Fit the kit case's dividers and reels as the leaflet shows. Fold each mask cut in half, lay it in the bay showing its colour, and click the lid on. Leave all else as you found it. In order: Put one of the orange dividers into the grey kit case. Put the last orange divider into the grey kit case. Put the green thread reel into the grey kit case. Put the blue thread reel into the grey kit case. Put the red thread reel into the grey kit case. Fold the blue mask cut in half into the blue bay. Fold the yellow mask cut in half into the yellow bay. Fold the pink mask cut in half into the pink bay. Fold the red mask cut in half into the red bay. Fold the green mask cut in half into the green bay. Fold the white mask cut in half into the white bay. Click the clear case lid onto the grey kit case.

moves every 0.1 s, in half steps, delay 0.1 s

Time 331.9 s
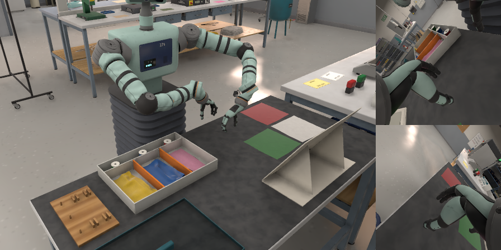C530 R525694605500600500577500564060t513503605i518575605m503575605e458643536 L550694575500600500577500564060t513497605i518425605m503425606e575626656

hold
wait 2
R496498498 L496496498
hold
L496498498
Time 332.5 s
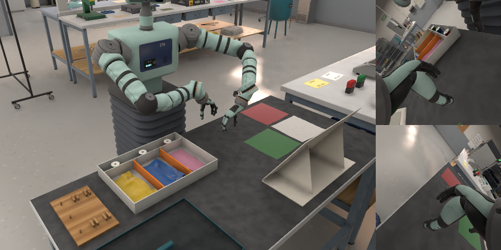C530 R525694605500600500577500564060t513503605i518575605m503575605e458643536 L550694575500600500577500564060t513497605i518425605m503425606e575626656

hold
hold
hold
B500502500
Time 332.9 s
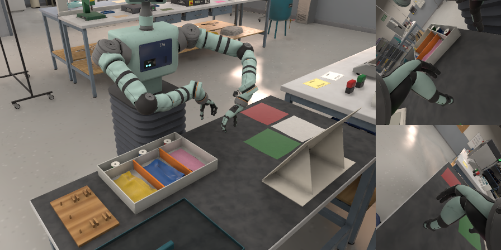C530 R525694605500600500577500564060t513503605i518575605m503575605e458643536 L550694575500600500577500564060t513497605i518425605m503425606e574626656

B500509500
B500519500
B500529500
B500539500
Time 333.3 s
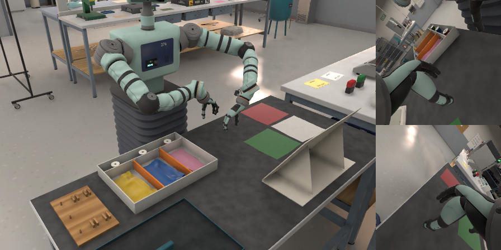C530 R529694608501600501577499564060t513503605i518575605m503575605e461643539 L553694578500600501577499564060t513497605i518425605m503425606e578626659

B500547500
B500553501
B500559501
B500563500
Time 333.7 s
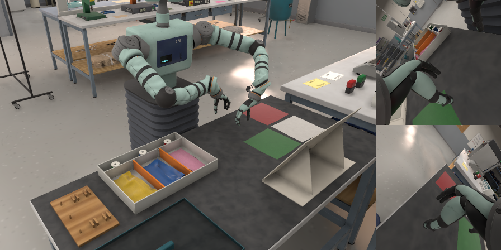C530 R546694623500600500577500564060t513503605i518575605m503575605e476643552 L571694593500600500577500564060t513497605i518425605m503425606e593626672

B500565500
B500566501
B500565501
B500563500
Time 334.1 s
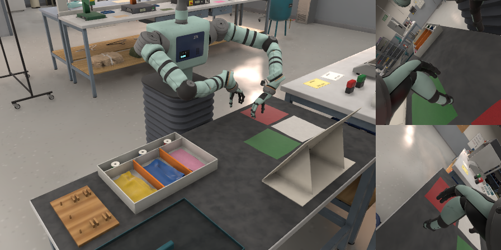C530 R569694642500600500577500564060t513503605i518575605m503575605e498643571 L594694612500600500577500564060t513497605i518425605m503425606e615626691

B500559500
B500554501
B500547501
B500539500
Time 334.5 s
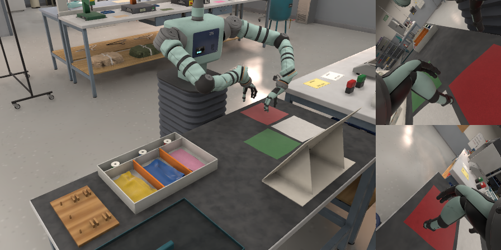C530 R588694659500600500577500564060t513503605i518575605m503575605e518643587 L613694629500600500577500564060t513497605i518425605m503425606e635626708

B500530500
B500520500
B500510500
hold
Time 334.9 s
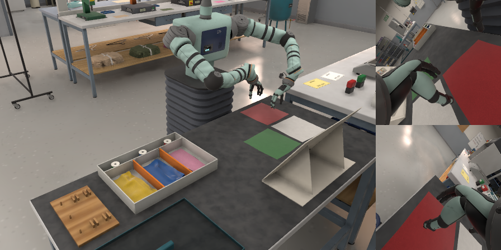C530 R597694666500600500577500564060t513503605i518575605m503575605e529643596 L622694637500600500577500564060t513497605i518425605m503425606e646626717

hold
hold
hold
hold
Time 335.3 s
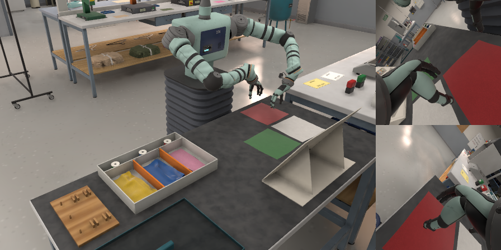C530 R597694666500600500577500564060t513503605i518575605m503575605e529643597 L622694636500600500577500564060t513497605i518425605m503425606e646626717

hold
hold
hold
hold
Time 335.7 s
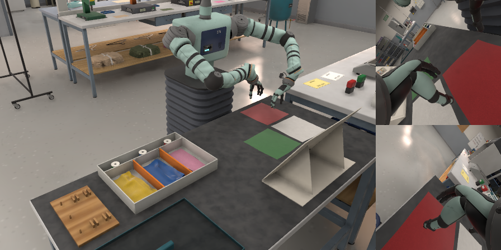C530 R597694666500600500577500564060t513503605i518575605m503575605e530643597 L622694636500600500577500564060t513497605i518425605m503425606e646626717

hold
R498504502 L498502502
R498510502 L498510502
R498516500 L498518500
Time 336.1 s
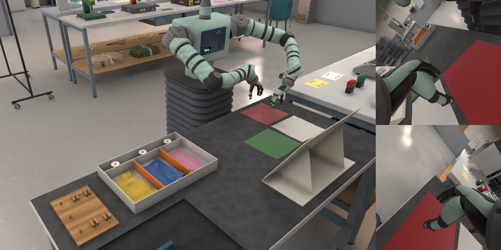C530 R597695666500600500577500564060t513503605i518575605m503575605e530644597 L622695636500600500577500564060t513497605i518425605m503425606e646626717

R498522498 L496522498
R496530500 L496528498
R496536502498500500500 L498534500500500498500
R498538500 L496538500
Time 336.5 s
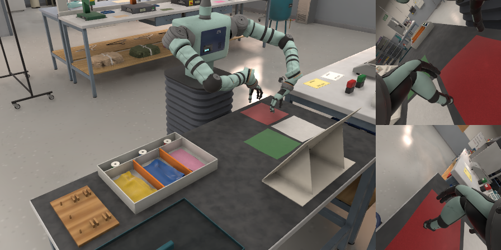C530 R597701666500600500576500564060t513503605i518575605m503575605e528647599 L622702636500600500577500564060t513497605i518425605m503425606e645630716

R498538500500502500500 L496536500
R498532500500502500500 L496532500
R496524500 L498524500500502498500
R496518500 L498518500
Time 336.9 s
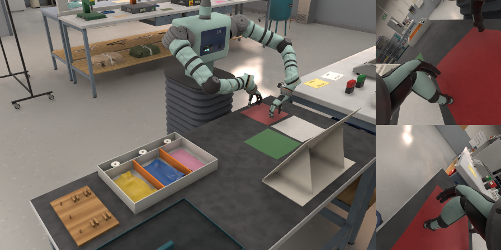C530 R597710666499600499577501564060t513503605i518575605m503575605e527651602 L622710636500600500577500564060t513497605i518425605m503425606e643635715

R498512500 L496512500
R498506500 L496504500
hold
hold
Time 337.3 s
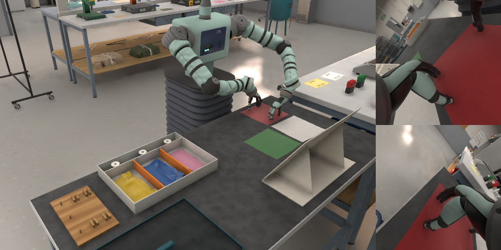C530 R597713666499600499577501564060t513503605i518575605m503575605e527652603 L622713636501600500577499564060t513497605i518425605m503425606e642637714

hold
L498498500
R498500500 L498500500
R498504500 L498502500
R496504500 L498504500
R496504500 L498504502m500499500
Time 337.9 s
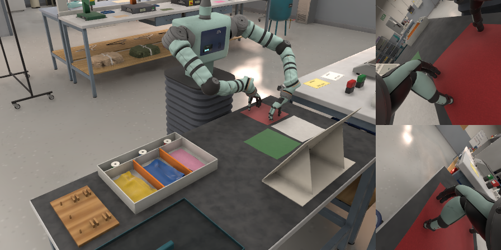C530 R597713666500600499577501564060t513503605i518575605m503575605e527653603 L622713636501600500577499564060t513497605i518425605m504425605e642638714

L498506502
hold
Rm501500501
L498504502t500499500m500498501
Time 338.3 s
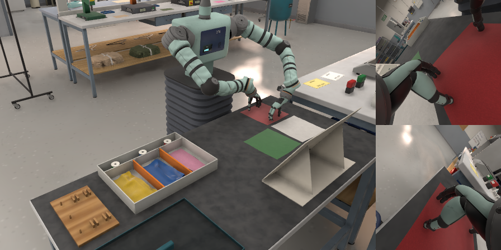C530 R597713666500600500577500564060t513503605i518575605m503575605e526653603 L622713636500600500577500564060t513498605i518425605m503426605e641638714

hold
hold
Lm500497501
hold
hold
Lt500499500
Rm501501502
Li499499500m500496501
Rm502501502 Lt500498500
hold
Rt502511500i500489500m500489500
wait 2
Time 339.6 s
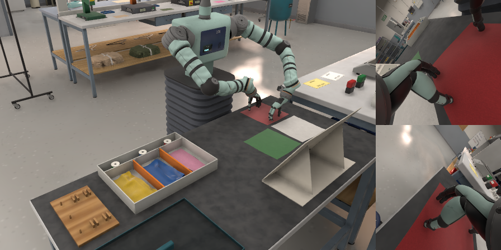C530 R597713666501600500577500564053t513507605i518571605m503574606e526653603 L622713636500600499577500564060t513497604i517424605m503425605e641638714

Li501500500m500496502
hold
hold
L498504500t500501500
Lm501495501
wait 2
